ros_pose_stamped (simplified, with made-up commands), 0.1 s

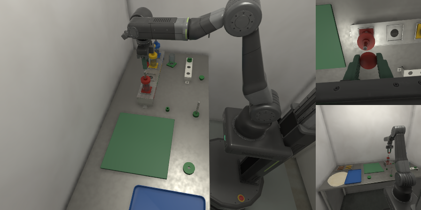R 621 -132 257, 0 -1 -100, 0 -100 1, 31. Base. Camera 433 556 824, 12 -61 -78, -99 -17 -2
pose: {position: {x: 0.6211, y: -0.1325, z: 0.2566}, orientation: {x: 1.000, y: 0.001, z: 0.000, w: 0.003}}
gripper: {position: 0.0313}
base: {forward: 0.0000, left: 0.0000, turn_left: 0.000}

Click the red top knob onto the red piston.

pose: {position: {x: 0.6297, y: -0.1268, z: 0.2568}, orientation: {x: 1.000, y: 0.000, z: 0.001, w: 0.002}}
gripper: {position: 0.0000}
base: {forward: -0.0002, left: -0.0001, turn_left: 0.000}
